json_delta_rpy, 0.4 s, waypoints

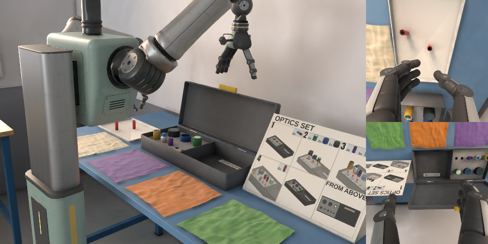R 502 -247 410, 0 0 -100, 0 100 0, 126, tips 0 -75 145, 23 74 147, 0 74 147, -23 74 147. L 526 397 136, -1 -1 -100, 100 -5 -1, 27, tips 0 23 145, 23 -22 146, 0 -22 147, -23 -22 146. Base. Camera -597 -1107 647, 66 69 -30, 73 -69 2

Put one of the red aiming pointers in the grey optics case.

{"right": {"position": {"x": 0.1, "y": 0.1, "z": -0.1}}, "left": {"position": {"x": 9.1, "y": 40.5, "z": -30.0}, "rotation": {"roll": 0.4, "pitch": -0.4, "yaw": 0.0}, "thumb": {"thumb_x": 0.0, "thumb_y": 0.2, "thumb_z": -0.1}, "index": {"index_x": 0.0, "index_y": 0.1, "index_z": 0.1}, "middle": {"middle_x": 0.0, "middle_y": 0.2, "middle_z": 0.1}, "ring": {"ring_x": 0.0, "ring_y": 0.1, "ring_z": 0.1}}, "base": {"forward": -0.1, "left": 0.0, "turn_left": 0.0}}
